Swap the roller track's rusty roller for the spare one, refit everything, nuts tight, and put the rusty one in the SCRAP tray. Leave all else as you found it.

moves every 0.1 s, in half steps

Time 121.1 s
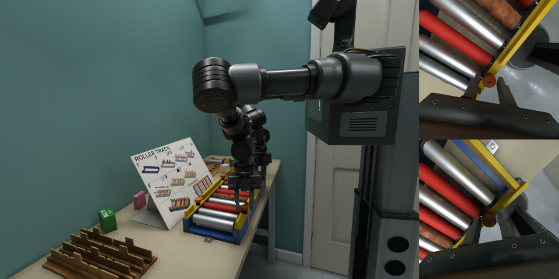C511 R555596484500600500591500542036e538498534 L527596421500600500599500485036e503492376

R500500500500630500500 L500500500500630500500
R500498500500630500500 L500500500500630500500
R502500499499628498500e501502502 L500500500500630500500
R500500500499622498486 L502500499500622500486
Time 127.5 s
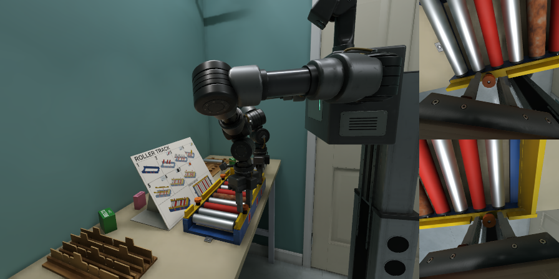C511 R555596484500600500541500591036e538497534 L527596421500600500585500553036e503494375

R500500500500628500500 L500500500500628500500
R502500499500630500500e500504500 L501500502500630500500
R500500500500630500500 L501500502500630500500
R500500500500628500500 L502500499500628500500e498490505
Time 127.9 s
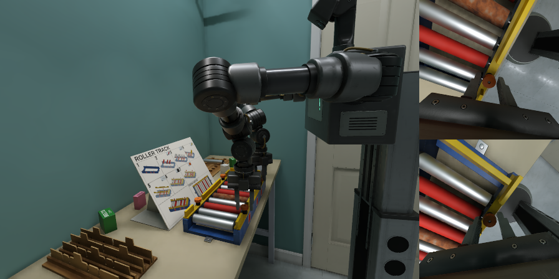C511 R555596484500600500597500525036e538499535 L527596421500600500594500467036e503492377

R500500500500630500500 L499500498502630499500
R500500500500630500500 L500500500502630499500e499486507
R502500499499626498486 L502502499500624500486
R500498500499590498500e500498500 L500498500500588500500
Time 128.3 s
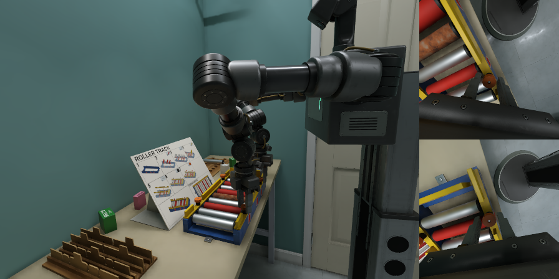C511 R555596484500600499582500442036e539501536 L527596421500600500536500407036e503489378

L500496500500542500500
hold
hold
R498500501501500502500
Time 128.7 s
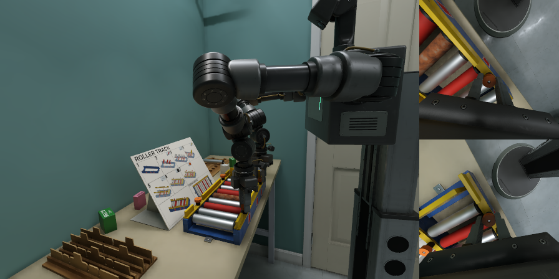C511 R555596484500600499576499435026e539500536 L527596421500600500527500404027e503489378

R498500501501498502500 L498500501500496500500
R498500501500460500500 L498500501500458500500
R498500501500412500500 L498500501500412500500
R498500501500380500500 L498500501500382500500
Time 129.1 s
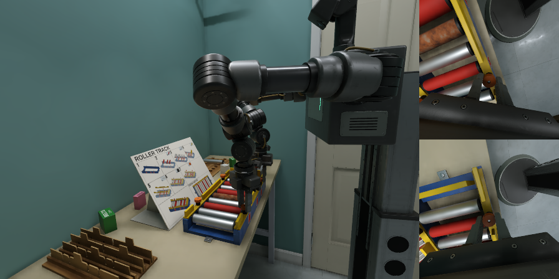C511 R555596484500600500595500468026e538500536 L527596421500600500561500421027e503490378

R498500501500370500500 L498500501500372500500e499506498
R498500501501368502500 L500500500500370500500
R498500501501370502500e496490493 L500500500500370500500
R498500501500372500500 L500500500500370500500
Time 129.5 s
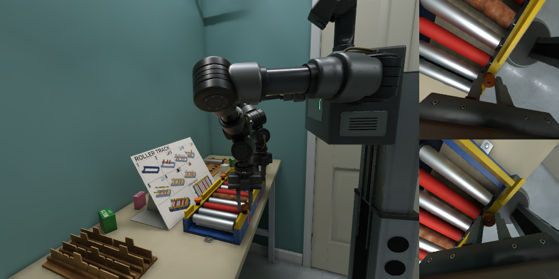C511 R555596484500600500584500554026e538499535 L527596421500600500600500498027e503492376

R498500501500370500500e497488495 L500500500500370500500
R498500501498370501500 L500500500500370500500
R498500501498370501500 L500500500500370500500e501506497
R498500501498370501500 L500500500500370500500
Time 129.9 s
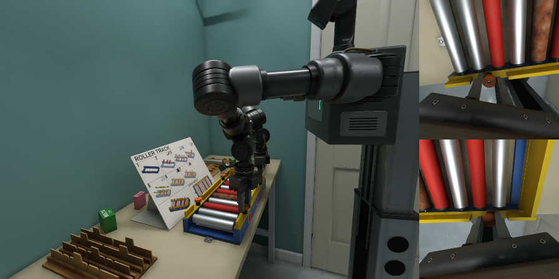C511 R555596484501600500511500599026e538497534 L527596421500600500564500577027e503494375

R498500501499368503500e498492497 L500500500502370499500
R498500501499370503500 L501500502502372499500
R497500499500370500500 L501500502500370500500e500510496
R497500499500370500500 L501500502500370500500
